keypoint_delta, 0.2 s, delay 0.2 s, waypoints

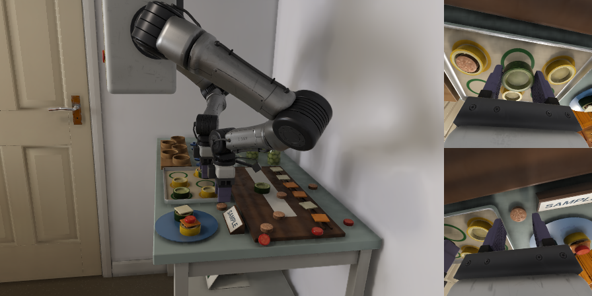R 20 445 970, 0 100 0, 15 0 -99, 50. L -40 442 1150, 0 100 0, 16 0 -99, 54. Base. Camera 495, 1 29 96, 100 -4 0

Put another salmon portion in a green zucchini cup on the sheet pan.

R500502500501500495499500504 L501502500497500505499500496 B500500500
